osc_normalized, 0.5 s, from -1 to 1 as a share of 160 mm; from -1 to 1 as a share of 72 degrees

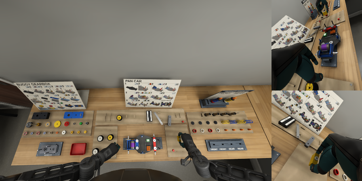R 145 -321 101, 0 0 -100, 100 -3 0, 19, tips 15 22 124, 15 68 125, 7 44 64, -10 42 57. L 81 144 111, 0 1 -100, -58 81 0, 17, tips 15 -24 124, 15 -70 125, 6 -43 74, -10 -40 66. Base. Head 0 69. Camera 216 0 886, 36 0 -93, 0 -100 0

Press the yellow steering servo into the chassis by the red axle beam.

[-0.168, 0.793, 0.088, -0.001, 0.002, 0.026, 0.91, 0.000, 0.000, 0.000, 0.000, 0.000, 0.000, 0.000, 0.000, 0.000, 0.000, 0.000, 0.000, 0.000, 0.000, 0.000, 0.000, 0.000, 0.000, 0.63, 0.000, 0.000, 0.000, 0.000, 0.000, 0.000, 0.000, 0.000, 0.000, 0.000, 0.000, 0.000, 0.000, 0.000, 0.000, 0.000, 0.000]
